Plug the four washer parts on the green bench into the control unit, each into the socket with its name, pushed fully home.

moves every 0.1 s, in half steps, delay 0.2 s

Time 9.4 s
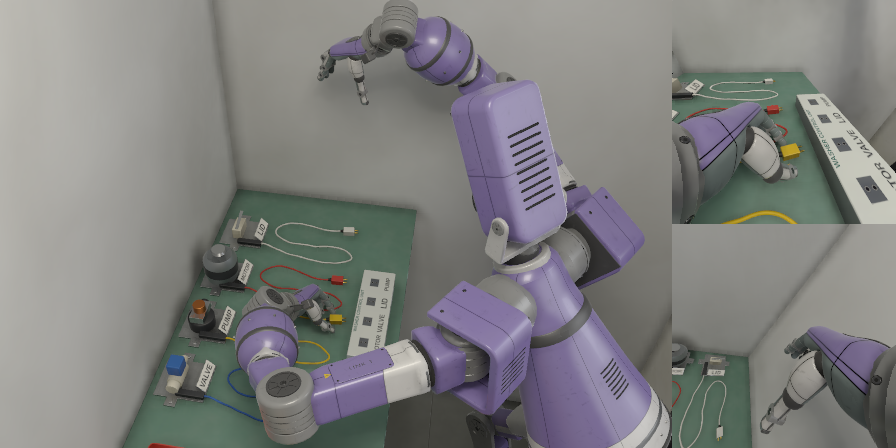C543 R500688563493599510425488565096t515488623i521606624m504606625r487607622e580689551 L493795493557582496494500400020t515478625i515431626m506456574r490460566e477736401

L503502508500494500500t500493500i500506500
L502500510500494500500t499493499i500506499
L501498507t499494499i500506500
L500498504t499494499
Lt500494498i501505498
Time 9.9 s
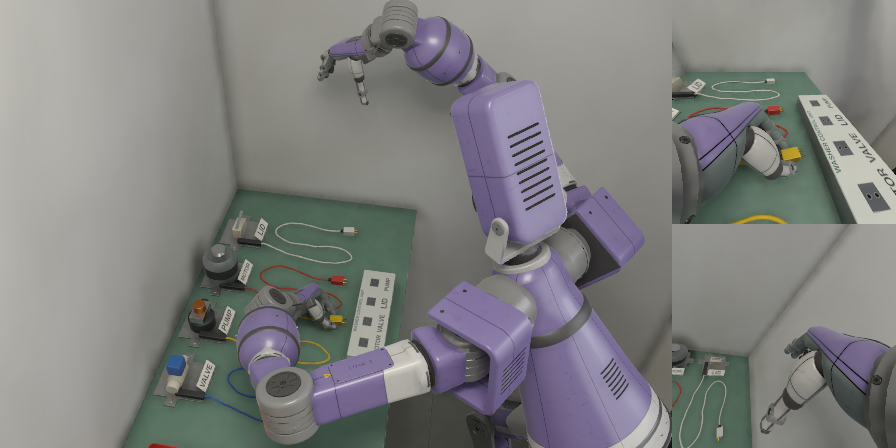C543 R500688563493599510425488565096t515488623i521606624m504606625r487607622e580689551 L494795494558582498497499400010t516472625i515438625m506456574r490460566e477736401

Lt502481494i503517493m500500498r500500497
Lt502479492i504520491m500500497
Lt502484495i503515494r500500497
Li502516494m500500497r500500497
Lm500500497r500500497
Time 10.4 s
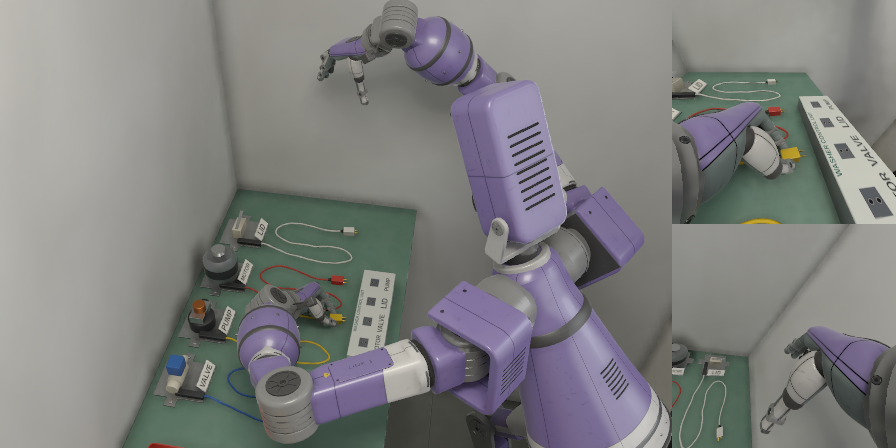C543 R500688563493599510425488565096t515488623i521606624m504606625r487607622e580689551 L494794494558582498498499400005t515469624i516440625m506456572r490460564e477736401

Lm500500497
Lm500500497r500500497
hold
L500492500503502503500m500500497r500499497
L502476501508506506500
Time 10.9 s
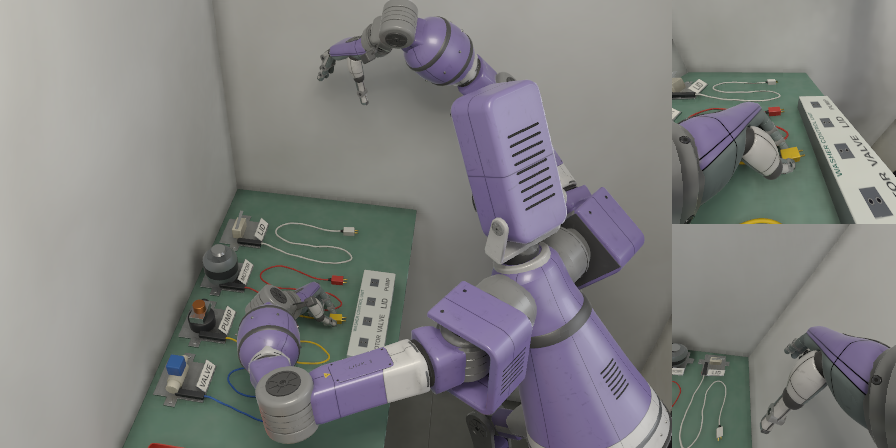C543 R500688563493599510425488565096t515488623i521606624m504606625r487607622e580689551 L494794494558582498498499400005t516469624i516440625m507456568r490460560e477736401

L506458502516516513500m500500497r500499498
L511444505527528523500
L517436507537536531500
L524438510541540532500m500499498r500499499e503486488
L529446514542542533500e500490500
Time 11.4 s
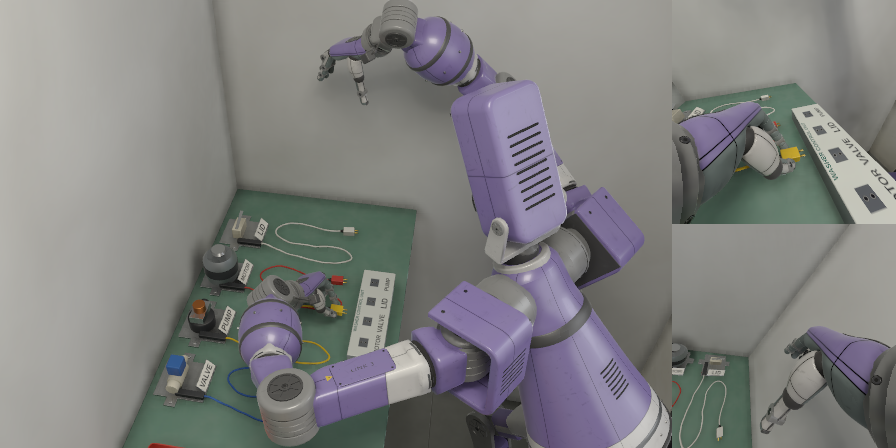C543 R500688563493599510425488565096t515488623i521606624m504606625r487607622e580689551 L495785495547588503483513402005t516469624i516440625m507456564r490458557e478735399

L532452518542542533500e499494502
L535460519542542533500t502480493i503519492r500499500e498498506
L536470522542542533500t502477491i504523490
L536478524542542533500t503473489i505526488
L538486523542540533500t503470488i505529486
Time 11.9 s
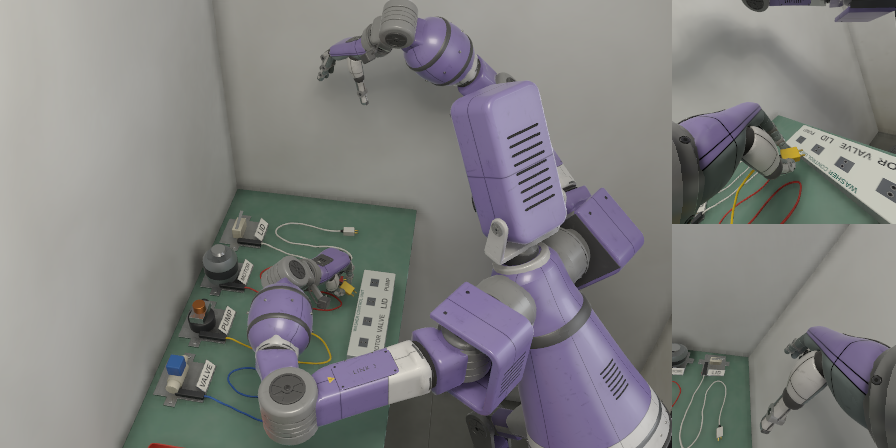C543 R500688563493599510425488565096t515488623i521606624m504606625r487607622e580689551 L502773500523594525442534426006t516469624i516440625m507455562r490457556e478733398

L538492523542540535500t505468486i503533482
L536498524542542535500t506466484i505534481
L536506524544544534500t506469486i506531484e493512521
L533512520544542534500t505467485i506531484
L529518519543542536500t505466484i507533482
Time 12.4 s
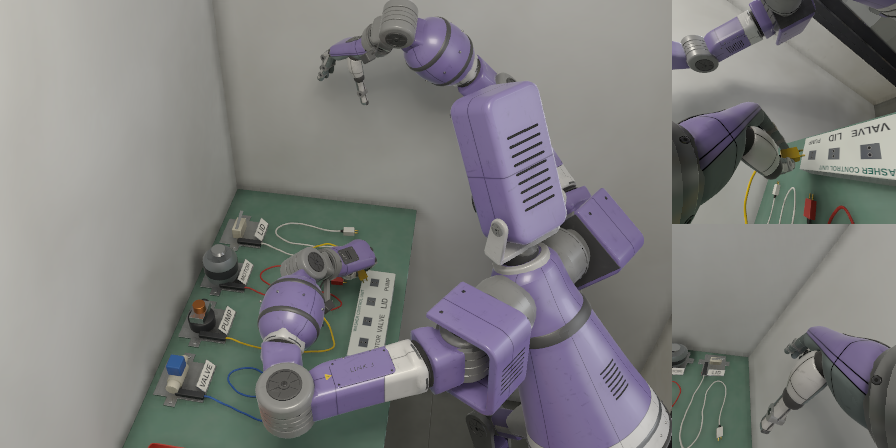C543 R500688563493599510425488565096t515488623i521606624m504606625r487607622e580689551 L510770507509584553411531466005t516468624i516441625m507455562r490457556e476735403

L526524515543542536500t502473489i505527487r500500499
L521526513539538532500t501481493i503520492m500499499r500499499
L513526510534534527500t501485495i503516494
L508526506523522518500
L505528504511510509500m500500501r500501500
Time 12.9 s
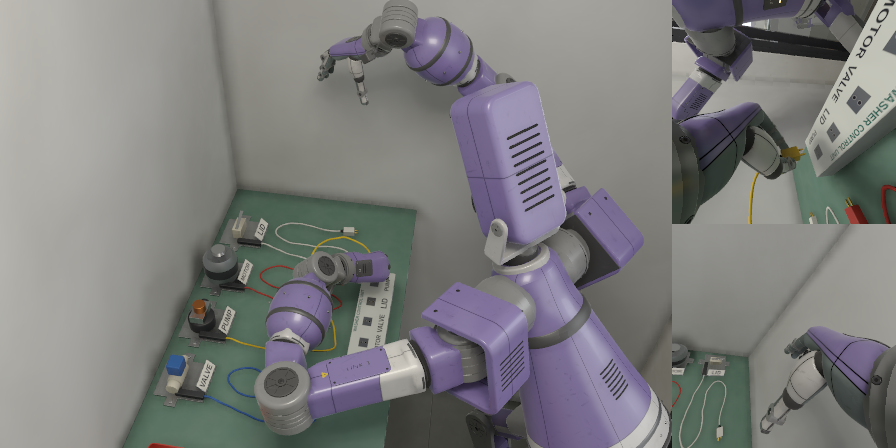C543 R500688563493599510425488565096t515488623i521606624m504606625r487607622e580690551 L517774513511563577401507508006t517468624i516440625m507455562r490456555e476741408

L504522502
L502512501
hold
hold
hold
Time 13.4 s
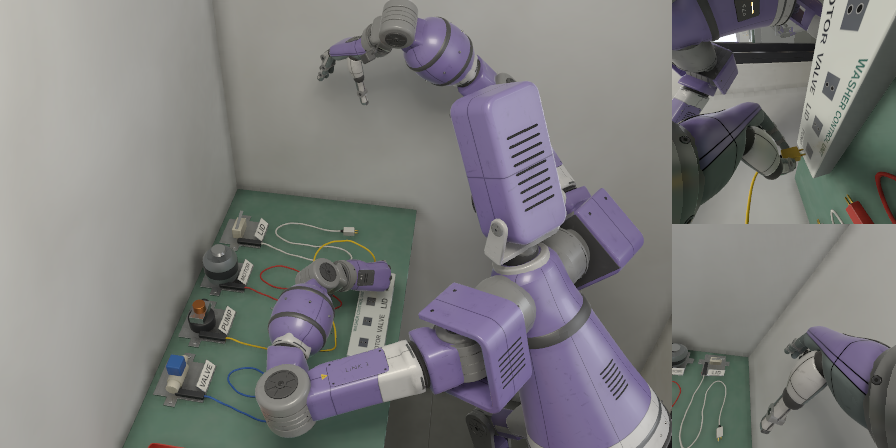C543 R500688563493599510425488565096t515488623i521606624m504606625r487607622e580690551 L518779514513557581401500516006t517469624i517440625m507454562r490457555e476745409

L501504503
L500508504
L501510503
L500508500
L500508500
L498506499e500496500
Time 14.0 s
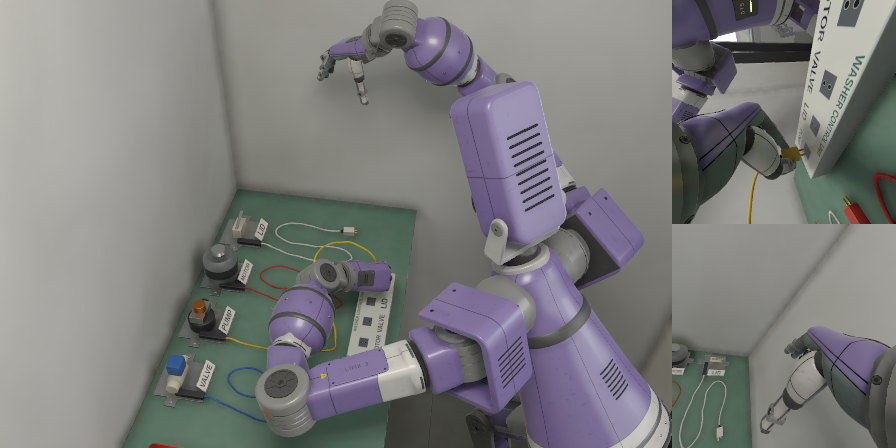C543 R500688563493599510425488565096t515488623i521606624m504606625r487607622e580690551 L519781514513557581401500516006t517469624i517440625m507454562r490457555e476746410

L500504500e499494502
hold
hold
Lt502480493i502520492r500500501
L498502499t503475491i504525489
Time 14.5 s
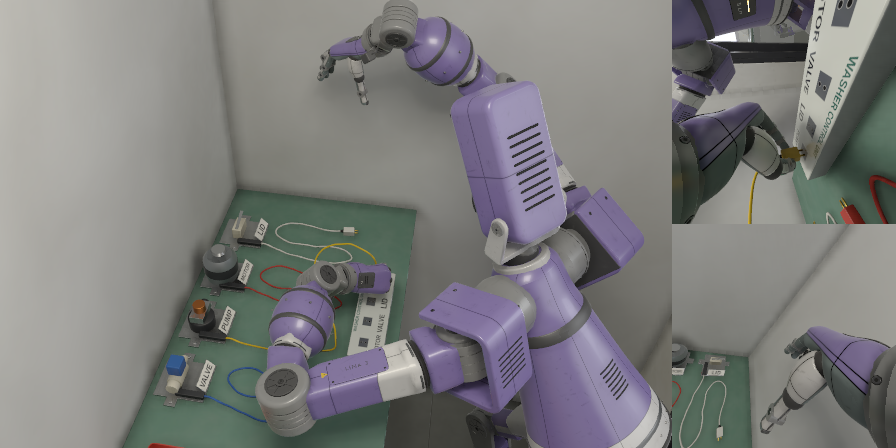C543 R500688563493599510425488565096t515488623i521606624m504606625r487607622e580689551 L519782514513557581401500516006t516469624i517440625m507454562r490457555e476746410

L496506500502504501500t502482494i503517493
L493510501503506499500t503484495i503516494
L490514502503504499500t503481494i504519493
L488518503t503477492i504523490
L490520504500502500500t503474490i505527488
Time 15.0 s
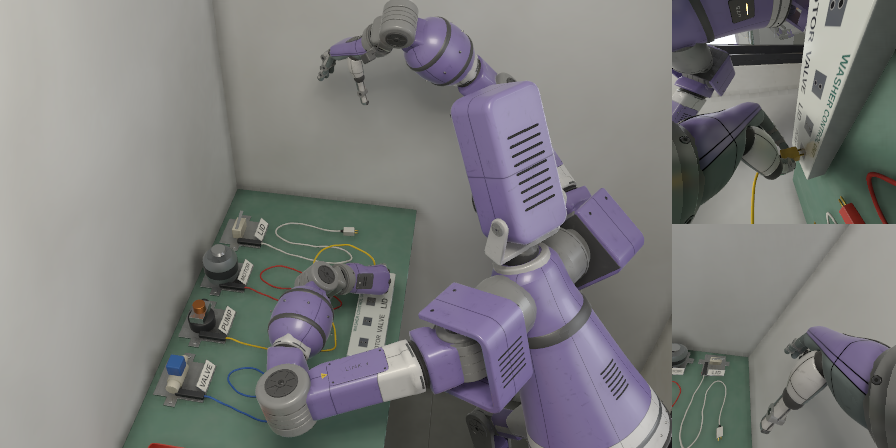C543 R500688563493599510425488565096t515488623i521606624m504606625r487607622e580689551 L518782514515556581402500518006t516468624i516440625m507454562r490457556e476746410

L492520503t504472488i503532484
L492522503t505470486i503536480
L494522504t508469485
L496522505t506468484i507536481
Lt506468485
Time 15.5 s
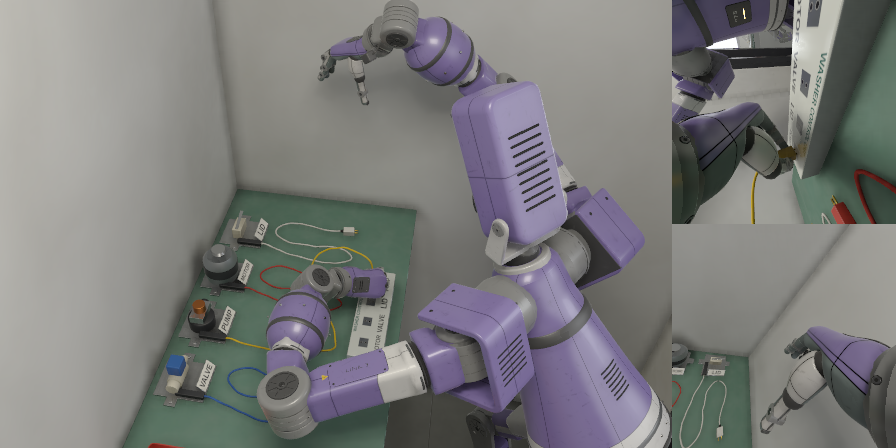C543 R500688563493599510425488565096t515488623i521606624m504606625r487607622e580689551 L517785514517555582402500520005t513466623i515438625m507454562r490457556e476748410

L494514504499498502500
hold
hold
hold
hold
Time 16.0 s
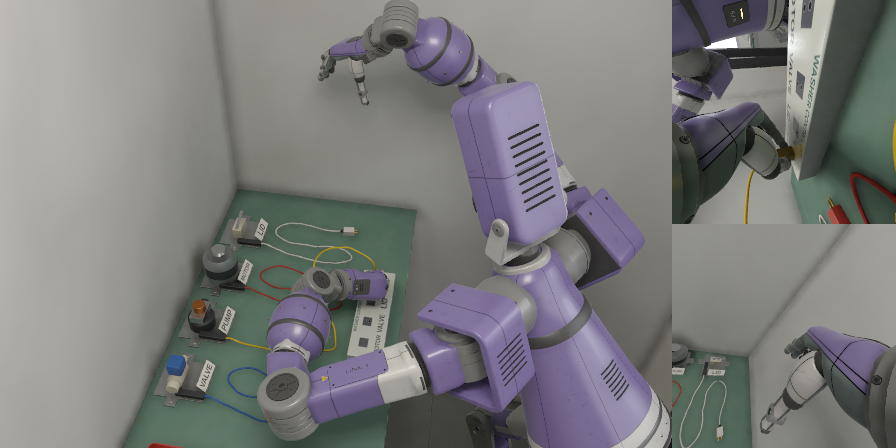C543 R500688563493599510425488565096t515488623i521606624m504606625r487607622e580689551 L517786514516555582402500520003t511464622i515437626m507454562r490457556e476749410

L497506501t505481493i504524491
L501500498t501497499i501504499
L501498498t500501500i500499500
L502496496t500501500i500498500
L498480488t500501500i500498500
L492458477498498499500t500501500i500498500
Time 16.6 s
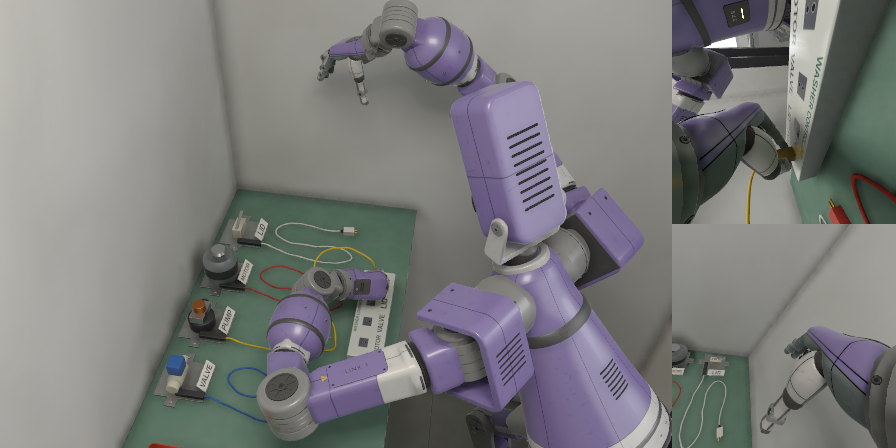C543 R500688563493599510425488565096t515488623i521606624m504606625r487607622e580689551 L517786513516556581402500519006t511466623i515436626m507454562r490457556e476748409

L482434471489490491500t501508500i500494500m500501503r500501503e501460466
L471418470476478481500t503514501i500489500m500501506r500501505
L461414479463468474500t503514501r500501505
L454424491455462468500m499500506r500501505
L446438505454458465500t502505500m499500505r500501505
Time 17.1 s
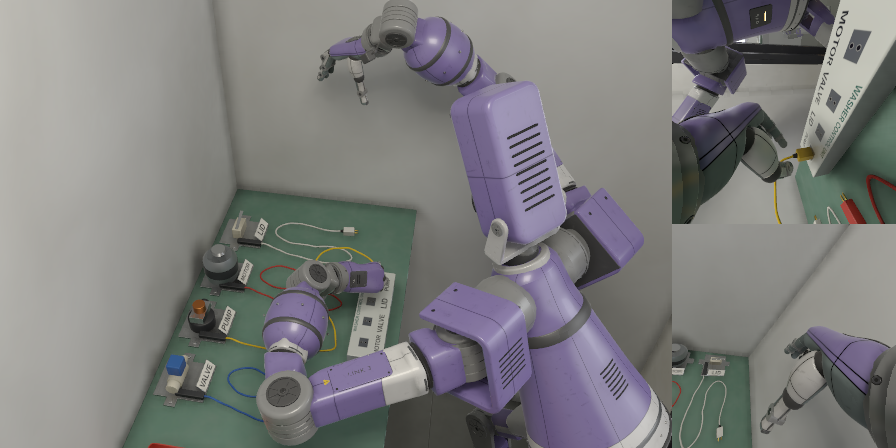C543 R500688563493599510425488565096t515488623i521606624m504606625r487607622e580689551 L514774508513561578401507511016t512474623i515429626m507455565r490458558e477741403

L438450517452456464500t501502500m500501505r500501504e491468520
L436466527451458466500r500501503e488470538
L433476535453458467500m500501502e488474545
L433490539454458465500e489480552
L432504543454458465500
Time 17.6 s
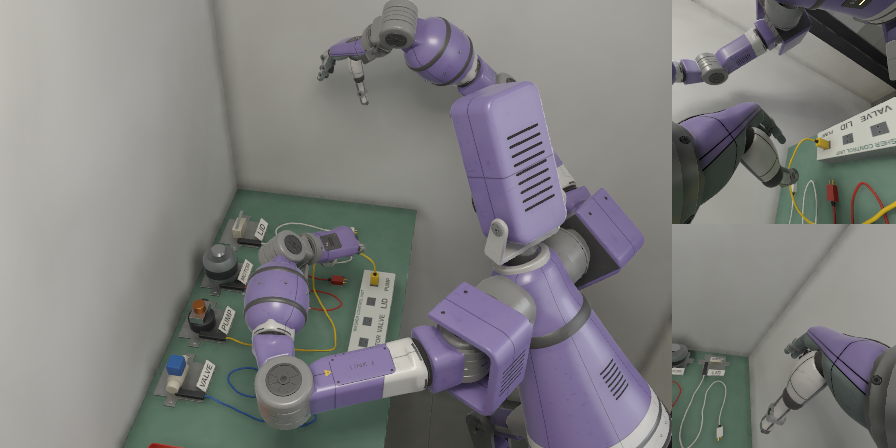C543 R500688563493599510425488565096t515488623i521606624m504606625r487607622e580689551 L499759508512585551411532467029t515483624i515423626m506456573r490459565e475733406

L435518546453458467500
L438534548451456466500
L443546547451456466500
L449560543451456466500e500502572
L458576537453458467500e503512564
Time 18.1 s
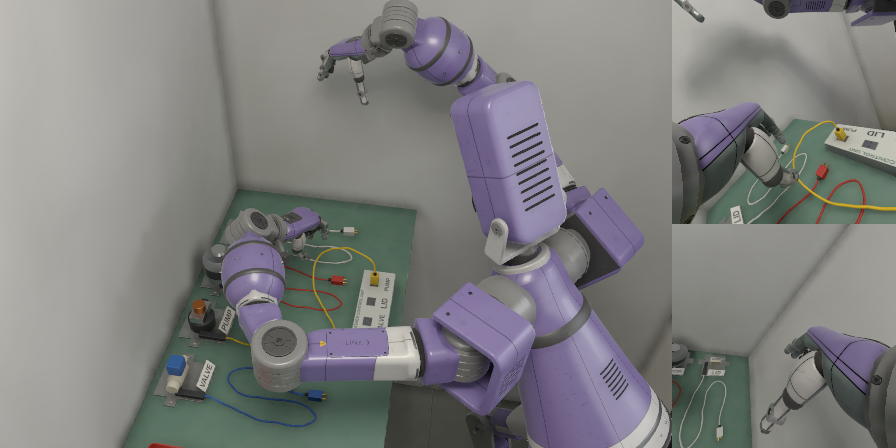C543 R500688563493599510425488565096t515488623i521606624m504606625r487607622e580689551 L483761518527594520442532425028t515484624i515423626m506457574r490460566e473729422

L467586532454458470500e506518563
L478588521460464472500
L488576512468470478500
L498562506481482488500e505536515
L501542503
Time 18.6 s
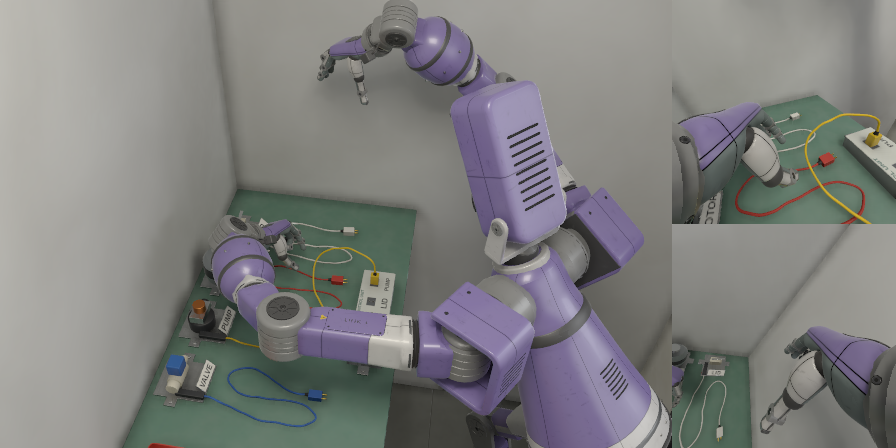C543 R500688563493599510425488565096t515488623i521606624m504606625r487607622e580689551 L474779526552585497481508402028t515484624i515423626m506457574r490460566e474733439

L502522501
hold
hold
hold
L519504495t501495500i500507499
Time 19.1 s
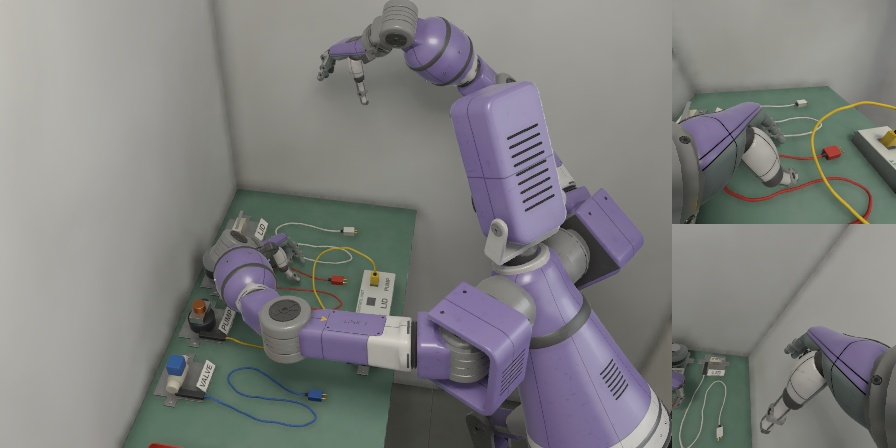C543 R500688563493599510425488565096t515488623i521606624m504606625r487607622e580689551 L474789527557582494489500401028t515484624i515423626m506457574r490460566e474739441

L540506493
L561510489500498500500
L576510489t500497500i500504500
L574516490t500497500i500504500
L560518493
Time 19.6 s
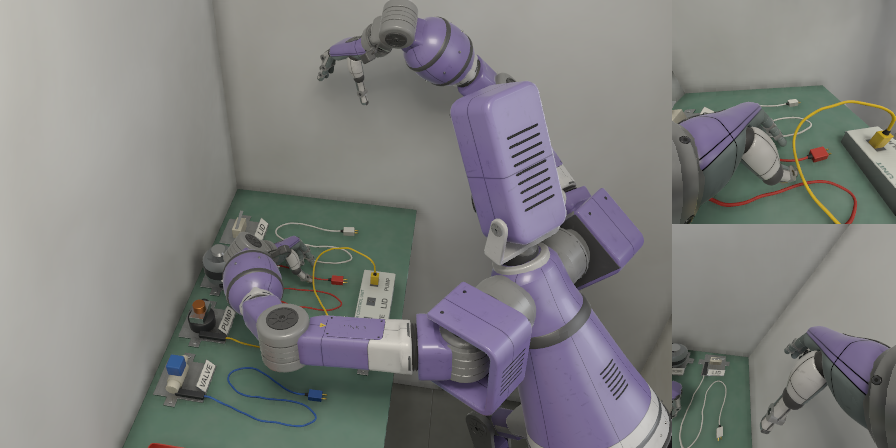C543 R500688563493599510425488565096t515488623i521606624m504606625r487607622e580690551 L483790525557582494490500401021t515479624i515429625m506457574r490460566e474739437

L536518496t500497500i500504500
L521514496t500497500i500504500
L509508499t500497500i500504500
Lt500496500i500504500e500492500
Li500504500
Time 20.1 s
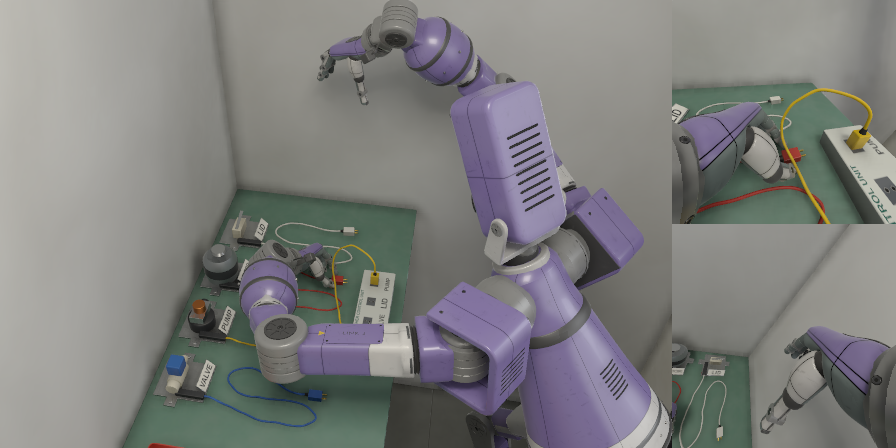C543 R500688563493599510425488565096t515488623i521606624m504606625r487607622e580690551 L494794524557582494490500401014t515475624i516435625m506457574r490460566e473740432

Lt500496500i500504500
Lt499496500i500505500
L500500500i500505500
Lt500494499i501507498
Lt502479493i504521491m500500498r500500498
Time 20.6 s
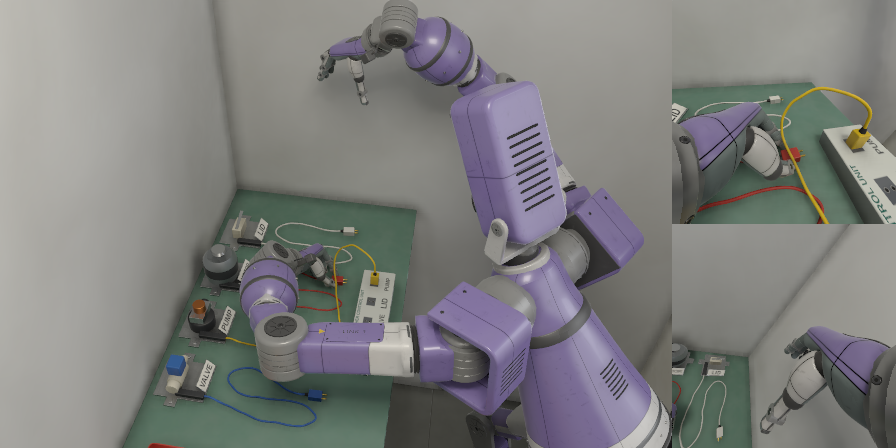C543 R500688563493599510425488565096t515488623i521606624m504606625r487607622e580689551 L494794524557582494490500401008t515471624i516439626m506457574r490460566e473739432

Lt504466486i507533483m500500497r500500497
Lt505462483i507535481
Lm500500497r500500497
L484498502m500500497r500500497
L462494503m500500497
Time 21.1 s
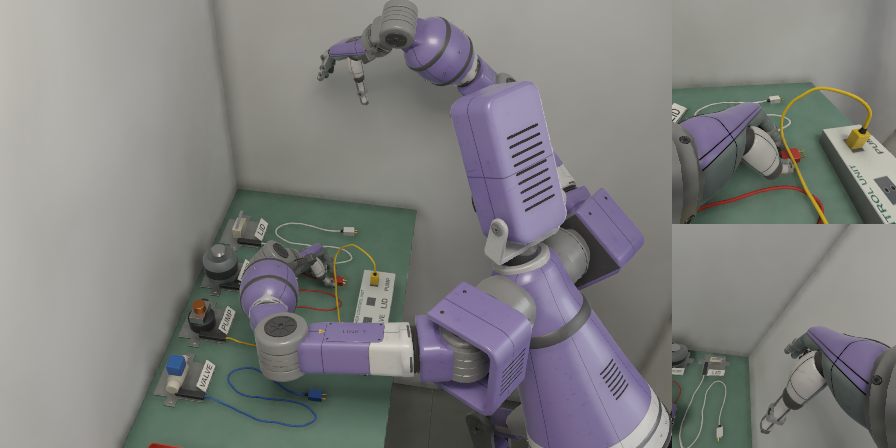C543 R500688563493599510425488565096t515488623i521606624m504606625r487607622e580689551 L494794524557582494490500401005t515469624i516442625m506457571r490460563e473739432

L437482506505504504500t505462482i508535480m500500497r500500497
L418468509513512510500
L422450504526524520500m500500497r500499497
L442436499538534529500
L460418492544540534500m500500497r500499498e497476488
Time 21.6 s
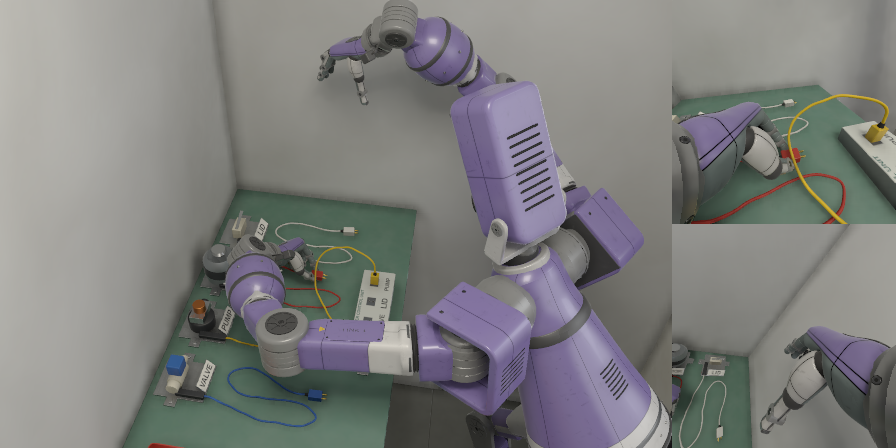C543 R500688563493599510425488565096t515488623i521606624m504606625r487607622e580689551 L480790525553585497484506401005t515469624i516442625m506456567r490460559e473739435

L478408484546542535500e495470476
L496402474547542533500e496470459
L511402463546544535500m500499498r500499499
L527406451544542534500
L542410437546544535500
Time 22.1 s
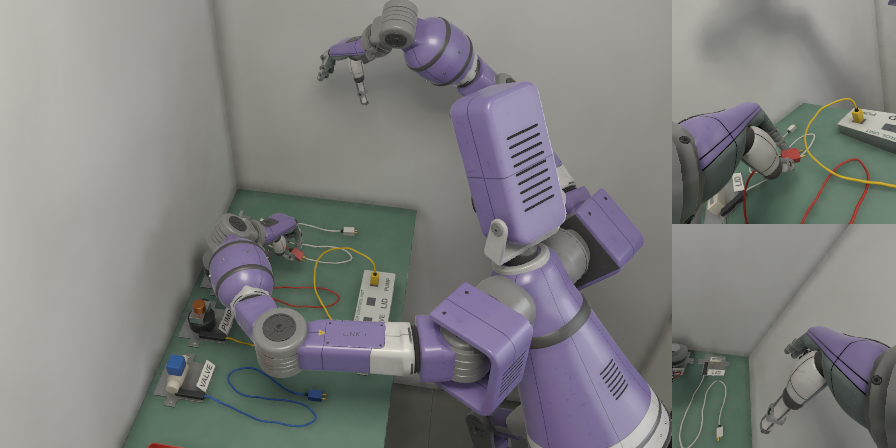C543 R500688563493599510425488565096t515488623i521606624m504606625r487607622e580690551 L473768522528594518446531422005t515469624i516442625m506456564r490459557e473734430

L554428423547544533500
L564448410545544532500e516500400
L573474399545542532500e528502384
L581498391545542532500e541504374
L584530388544542530500e554508373
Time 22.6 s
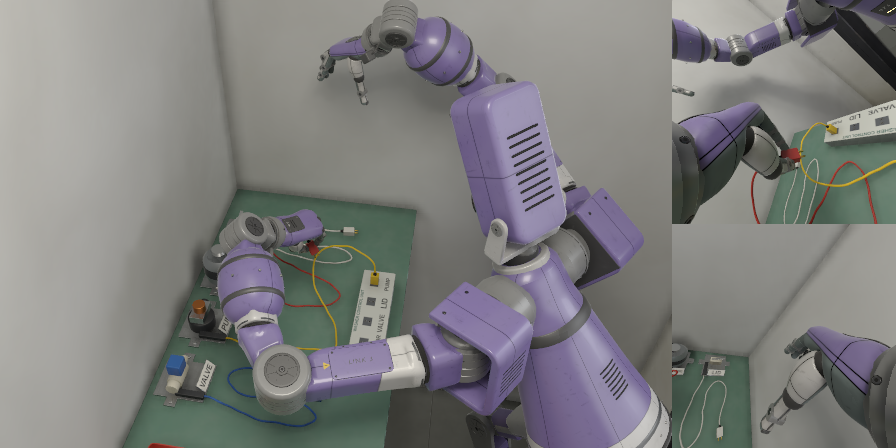C543 R500688563493599509425488565096t515488623i521606624m504606625r487607622e580689551 L485749505511587549413532463005t515469624i516442625m506455563r490458556e474732410

L580554393542542529500e564500380
L572578402542540529500
L563596414538538527500
L549602432528530521500
L533594453517516512500
